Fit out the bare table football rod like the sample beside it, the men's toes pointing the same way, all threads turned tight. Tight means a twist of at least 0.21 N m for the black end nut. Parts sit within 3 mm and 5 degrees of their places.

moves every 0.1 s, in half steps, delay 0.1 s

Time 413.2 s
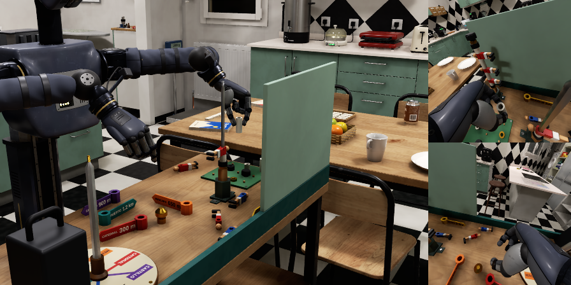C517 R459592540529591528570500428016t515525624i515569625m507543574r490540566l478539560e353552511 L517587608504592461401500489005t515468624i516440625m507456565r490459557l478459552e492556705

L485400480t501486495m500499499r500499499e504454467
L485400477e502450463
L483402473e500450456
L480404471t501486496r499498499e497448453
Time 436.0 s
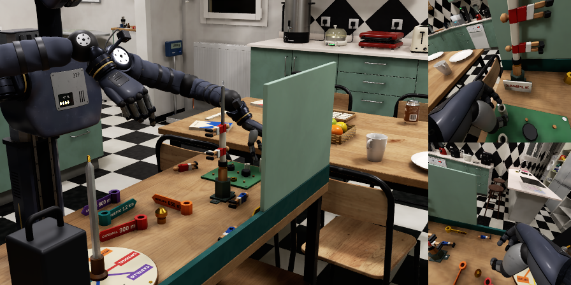C517 R459569540529591528570500428017t515525624i515570625m506543574r490540566l479539559e353538513 L539631639500592461400500500012t515471624i515433625m506457574r490460566l479461560e475587729

Lt500496500i500504500
Li500504500
Lt500496500i500505500
L500496500t500497499i500503499
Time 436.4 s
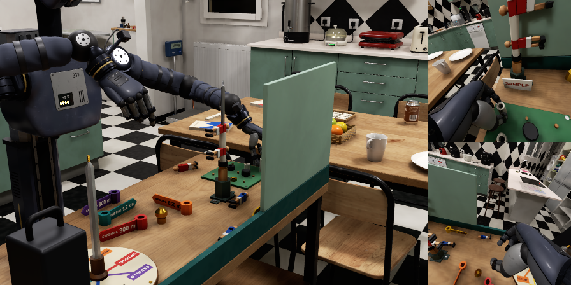C517 R459569540529591528570500428017t515525624i515570625m506543574r490540566l479539559e353538513 L539632639500592461400500500007t515468624i515437626m506457574r490460566l479461560e474588729

L500480500t501492497i501508497m500500498r500500498l500499498
L498458496t501487495i502513495m500500497r500500497l501500497
L490432487t501487496m500500497r500500497l501499497
L480412473t501487496m500500497r500500497l501499497
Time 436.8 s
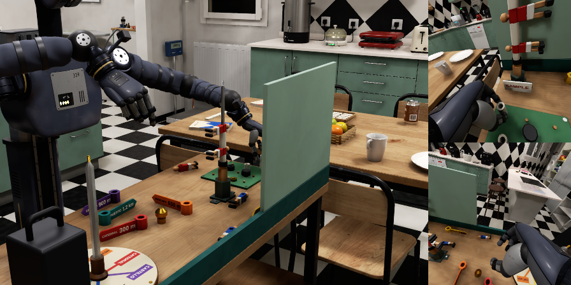C517 R459569540529591528570500428017t515525624i515570625m506543574r490540566l479539559e353538513 L539628638500592461400500500005t515467624i515438625m506457572r490460564l479461558e475587729

L473402460m500500497r500500497
L467404452m500500497r500500497l500500498e529490462
L465406451m500500497r500500497l500500498e531488456
L465406448
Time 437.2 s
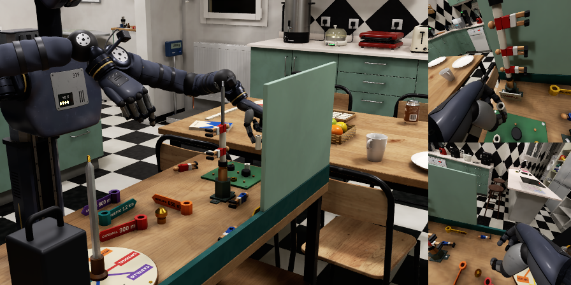C517 R459569540529591528570500428017t515525624i515570625m506543574r490540566l479539559e353538513 L533608631500592461400500500005t515467624i515439625m506456569r490460560l479460555e480584723

L465404448m500500497r500499498l500499498
L465404451
L465404451m500500497r500499498l500499498
L465404448
